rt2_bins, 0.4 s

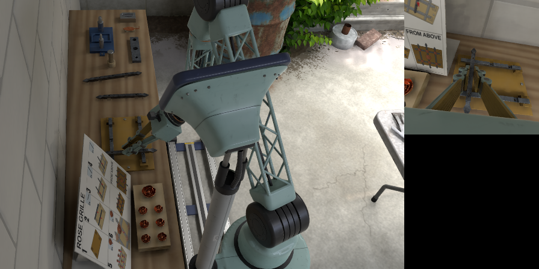R 515 402 805, 0 67 -74, 100 0 1, 13. Base. Camera -533 453 2185, 61 -19 -77, -17 -98 11

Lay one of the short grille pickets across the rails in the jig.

0 128 128 121 129 129 126 255 128 128 128
